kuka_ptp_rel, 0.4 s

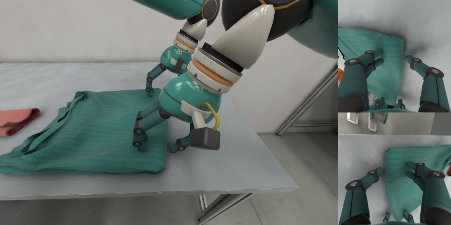R joints 67 29 -66 109 74 -73 -23, 311 82 197, -16 41 -90, -31 84 44, 50, tips 0 -34 146, 12 33 147, -12 33 146. L joints 90 30 -88 69 -95 97 -11, 495 148 195, -16 40 -90, 31 -85 -43, 49, tips 0 34 145, 12 -32 146, -12 -33 147. Torso joints 475. Base. Head 17 40. Camera 189 25 392, 73 23 -64, 29 -96 0

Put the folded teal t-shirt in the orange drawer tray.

R: PTP_REL {A1 -0.13, A2 -0.05, A3 -0.10, A4 -0.14, A5 -0.14, A6 0.11, A7 -0.13}
R: GRIP(50.2)
L: PTP_REL {A1 -0.09, A2 -0.07, A3 -0.04, A4 -0.10, A5 -0.07, A6 -0.09, A7 -0.02}
L: GRIP(49.2)
